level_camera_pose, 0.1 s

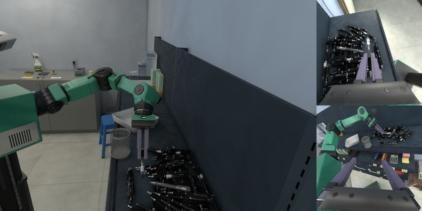R -413 260 428, 65 50 58, 42 39 -82, 80. L -30 413 561, 4 76 -65, -100 0 -6, 10. Camera 511, 2 38 93, 100 -5 0
R397565357565550558542539418080 L492603390504576435400500494010

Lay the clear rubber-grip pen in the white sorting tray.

L491600398511575435401500484000
